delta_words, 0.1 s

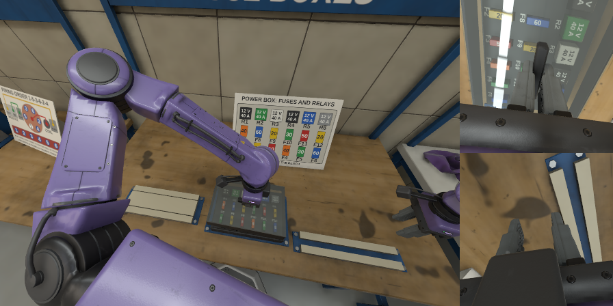R 507 509 139, 0 100 0, -34 0 -94, 38. L 63 515 216, -1 100 0, 18 0 98, 11. Base. Head 22 51. Camera 624, 0 78 63, 100 0 0

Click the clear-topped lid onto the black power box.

R left 1 tipaway 0 L right 3 down 13 near 2 ccw 1 close 11 B500500500
